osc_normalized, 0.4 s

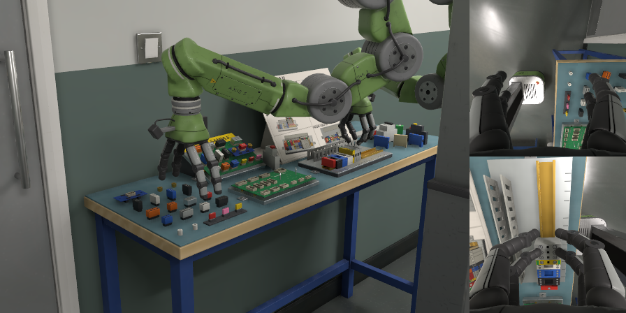R 391 -277 83, 0 -9 -100, -100 1 0, 24, tips 18 -20 146, 18 19 146, -18 20 146, -18 -19 146. L 279 518 163, 0 0 -100, 100 -4 0, 126, tips 18 74 147, 18 -74 147, -18 -74 147, -18 74 147. Base. Camera -567 1185 545, 69 -66 -29, -69 -72 -1

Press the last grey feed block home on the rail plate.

[0.001, 0.000, -0.048, -0.007, -0.006, -0.006, 0.57, 0.000, 0.000, 0.000, 0.000, 0.000, 0.000, 0.000, 0.000, 0.000, 0.000, 0.000, 0.000, 0.000, 0.000, 0.000, 0.000, 0.000, 0.000, -1.00, 0.000, 0.000, 0.000, 0.000, 0.000, 0.000, 0.000, 0.000, 0.000, 0.000, 0.000, 0.000, 0.000, 0.000, 0.000]
